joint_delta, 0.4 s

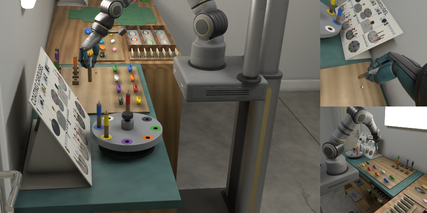R joints 51 36 66 112 -36 21 -3, 513 99 161, 0 0 -100, 82 57 0, 7, tips 13 28 105, 21 47 105, 6 48 106. Torso joints 582. Base. Camera 529 1759 785, -15 -89 -43, -99 14 5

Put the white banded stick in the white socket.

R352550524471469533478493t501507498i499497499m500497499 B500500500
